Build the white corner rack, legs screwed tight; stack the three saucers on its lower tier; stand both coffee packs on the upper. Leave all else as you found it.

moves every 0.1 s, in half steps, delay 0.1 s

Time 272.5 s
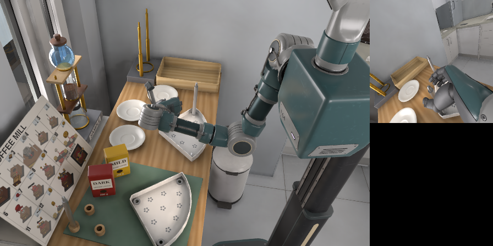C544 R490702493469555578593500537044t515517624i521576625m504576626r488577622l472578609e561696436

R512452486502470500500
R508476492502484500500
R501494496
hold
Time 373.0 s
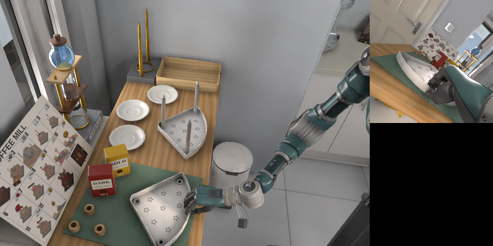C544 R516743393450587505414450508003t515536625i521555626m504553626r487554622l473554609e618693447

Rt505537480i498478490m500492494r501494497
R502484499t506540477i498477489m500491495r501493497l502496499
R500458498t506538478r501494497
R499436498t505537479
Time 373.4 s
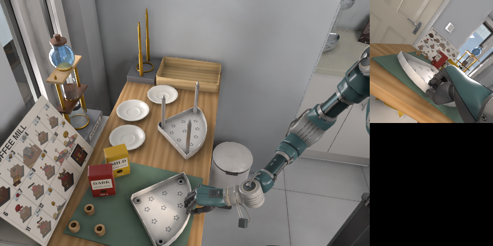C544 R516741393451587504413451508000t516540623i521553626m503552624r487551622l473551610e618693447

R500426498i498475488r501495497l500498499e493494519
R499426504501498504500i497474487r501496498l498500500
R495430513
R490438531501494504500
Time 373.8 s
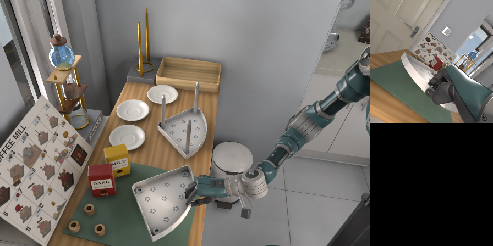C544 R516726394451587504413450508000t517540623i521555626m503551624r488550621l472549609e617692452

R485442550503490505500
R482444572503484505500e490468586
R481442584502482507500t502536479l501500500e491456599
R483440591502482507500e496448604
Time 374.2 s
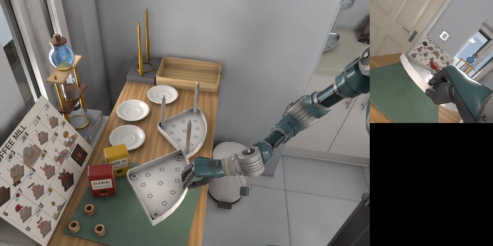C544 R512717404449586501414449500000t517540623i521555626m503552624r488550621l472549609e616689462

R487442590502484507500e503442600
R491440591500484508500e510438598
R496438590499484510500e518432593
R502438591501482511500
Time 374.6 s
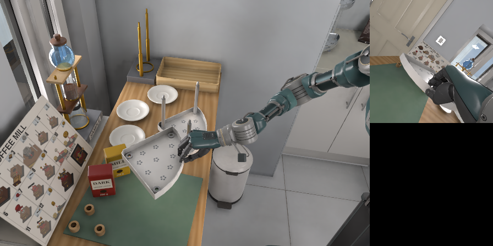C544 R509705423447584495416446490000t517540623i521555626m503552624r488550621l473550609e616677483

R508438591501482511500
R514442592501486511500t501536479m502493496l500499499
R524446591500490508500
R535456591501492504500
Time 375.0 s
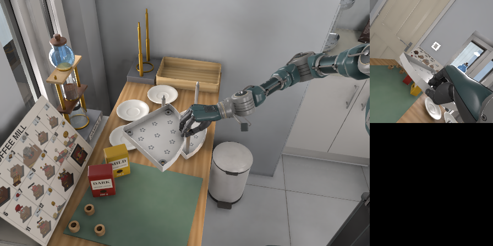C544 R511694442443581489421442481000t517540623i521555626m504552624r488550621l473549609e622662500

R543464591501496502500
R551474591502500500500
R556480589502504500500e567430536
R555484582502506499500t500536480i497473487m500494497
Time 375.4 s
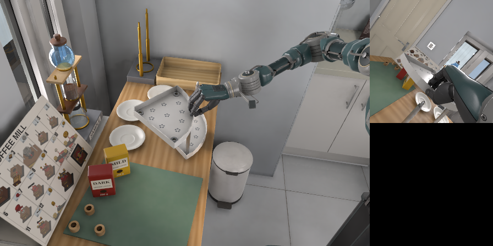C544 R519688461443582488421442479000t517540623i521555626m505552624r488550621l473549609e634646511

R548486572502508499500
R541486564502508499500
R535486558502508500500e541458508
R530484553503506503500
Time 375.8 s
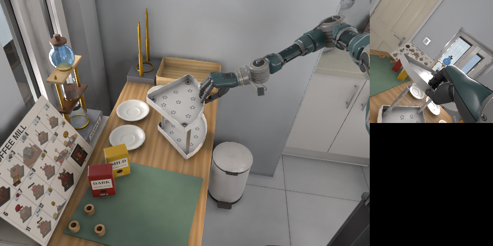C544 R530686477445583493419445482000t517540623i522555627m505552624r488550621l473550609e646630517

R526484550503506503500
R528486551501506502500
R530490551501506504500
R528502542
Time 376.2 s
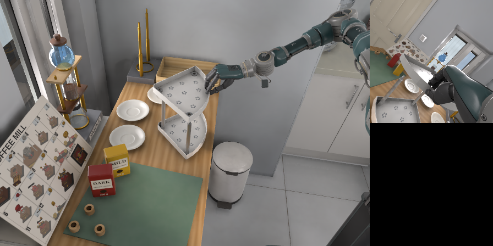C544 R535684487445583495418445485000t517540623i521555627m505552624r488550621l473550609e654628516

R520514526
R510516509501502502500
Rt499536480i497472486l502499500
hold
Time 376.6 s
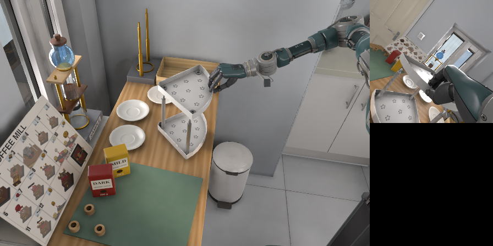C544 R537687491444583496418444486000t517540623i521555627m505552624r488550621l473550609e658632515

R501494496501500504500
hold
R502496499
hold
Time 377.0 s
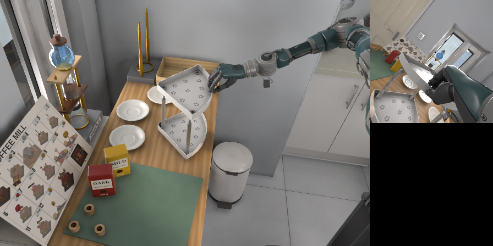C544 R537687491444582496419444485000t517540623i521555627m505552624r488551621l474550609e658633515

R504500499
R507508498499504504500
R507520498497506505500
R505528495497504505500t499535480r500496498l500499499
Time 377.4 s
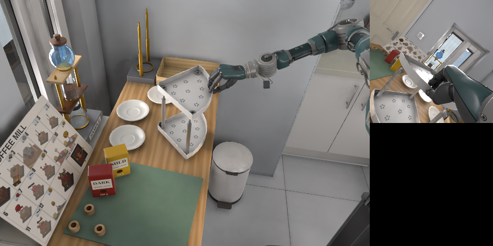C544 R537689491443582497419443487000t517540623i521555627m505552624r488551621l474550609e659634514

R505528495497502505500
R503524497
R503516497
R503506497
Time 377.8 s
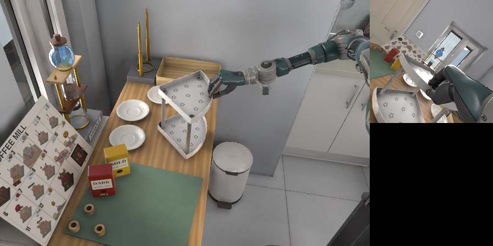C544 R537695491442581496420442490000t516540623i521555627m505552624r487551621l473550609e661643511

hold
hold
hold
hold
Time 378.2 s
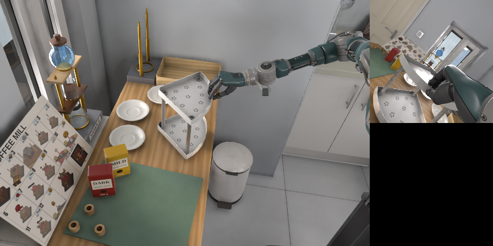C544 R537695491442581496420441490000t516540623i521555627m505552624r487551621l473550609e661644510

R501494496
hold
Ri497472485m500494497r501495498l499499500
hold
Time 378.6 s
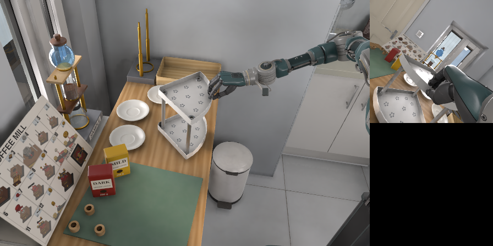C544 R537695491442581496420442490000t516540623i521555627m505552624r487551621l473550609e661644510

hold
hold
R504498499500500502500
R504500501497498503500t498535481i497474487l500498499
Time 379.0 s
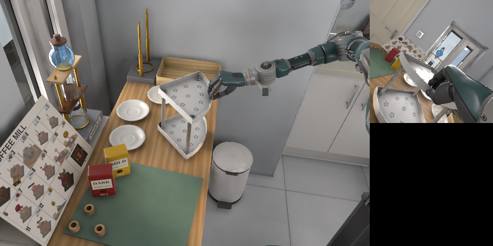C544 R537695491442581496420442490000t516539623i521553626m504552624r487550622l472550609e661644510

R502502500
R502504499
R503506497
R503506497
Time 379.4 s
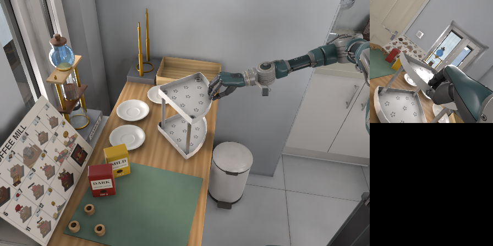C544 R538697492441581494420441490000t516539624i521554626m504552624r488550622l472550609e662647509

R501504496
R501506496
R502506499
R502506499
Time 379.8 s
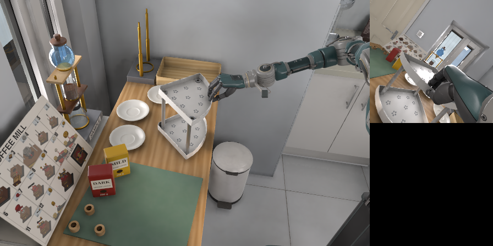C544 R537698491441581494420441490000t516539624i521553626m504551624r488550621l472549609e662648509

hold
hold
hold
R500486498
R500476498
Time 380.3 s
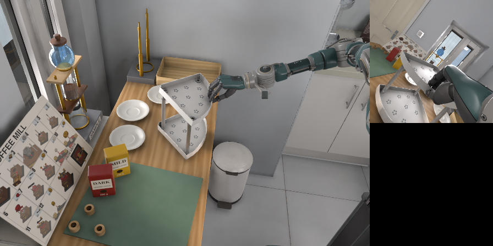C544 R538699491441581494420441490000t516539624i521553626m504551624r488550621l472549608e662649508

R500466498
R501464496m500496498l502498500
R501464496500500502500
R503470497
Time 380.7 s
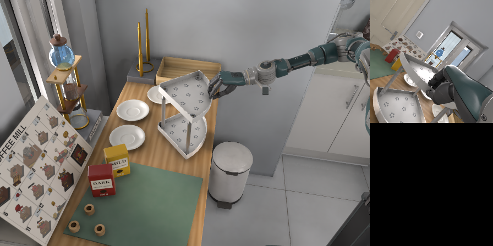C544 R537694492441581494420441490000t516539624i521553626m504551624r488550621l472550609e662644510

R503478497
hold
hold
hold
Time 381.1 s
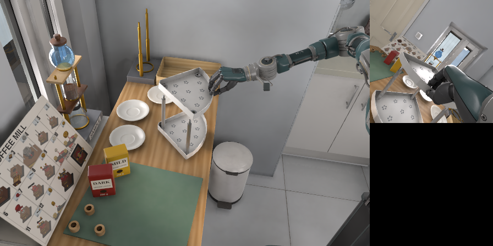C544 R537690491442581494420441490000t516539624i521553626m504551624r488550622l473549609e661640512

R501494496500502498500
R501492496501502494500
R500498494501504490500
R501508494501504490500
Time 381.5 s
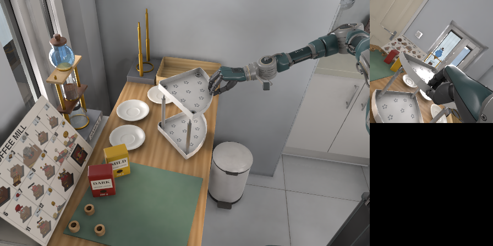C544 R537690491445583495417444491000t516539624i521553626m504551624r488550622l473549609e658634514

R501516496
R503518497500500498500
R503512497r501494497l500499499
R503502497
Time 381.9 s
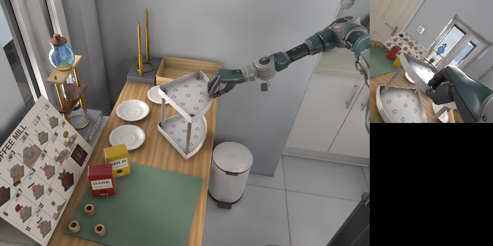C544 R537694491449586496415449492000t516539624i521553626m504551624r488550622l473549609e656633515

hold
hold
hold
R503498497
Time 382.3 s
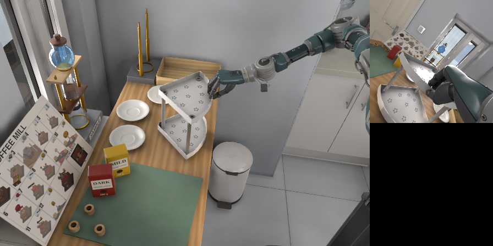C544 R537695491449586496414449492000t516539624i521553626m504551624r487550622l472550609e656633515

R503500495501502502500
R503502495
R503504495
R503504497
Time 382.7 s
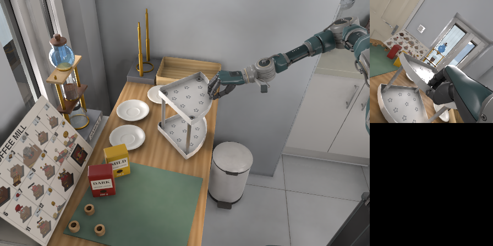C544 R538695491449586496414449492000t516539624i521553626m504551624r487550622l472550609e656633515

R503504497
R500506498
R500506498
R500506498
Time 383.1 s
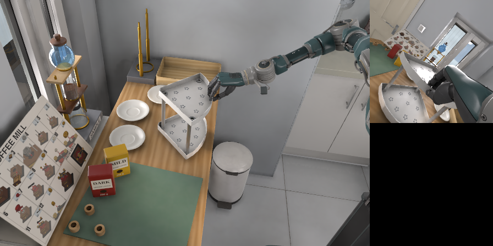C544 R538697491449586496414449492000t516539624i521553626m504551624r487550622l472550609e656635515

R503506497
R503504497
hold
hold
